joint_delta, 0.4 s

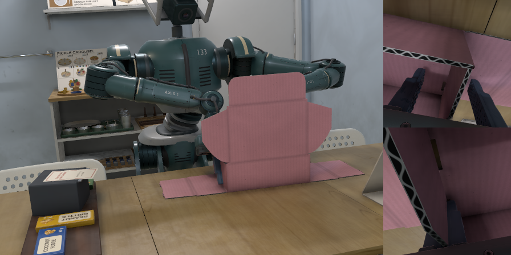R joints 91 14 -105 93 65 -73 88, 515 -4 20, 41 -1 -91, 3 100 0, 2. L joints 73 57 -83 118 55 -72 60, 484 216 34, 45 -5 -89, 9 100 -1, 59. Torso joints 262. Base. Camera 1561 -309 398, -95 21 -21, 23 97 -6

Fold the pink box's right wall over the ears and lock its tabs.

R493497498490506506489498 L475505491500445534516491 B500500500
